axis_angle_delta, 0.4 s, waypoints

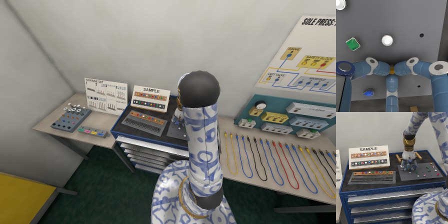R 462 -26 978, 0 0 -100, 87 49 0, 8, tips 0 -12 133, 10 6 133, -10 6 133. Base. Camera 18 138 1604, 66 -11 -74, -17 -99 0

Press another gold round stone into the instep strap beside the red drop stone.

position: 0.0 0.1 1.0; rotation: -0.01 0.06 -1.00 0.5; gripper: 0.0; thumb: 0.0 0.3 -0.3; index: -0.5 -0.3 -0.4; middle: 0.5 -0.3 -0.4
base: 0.0 0.0 0.0
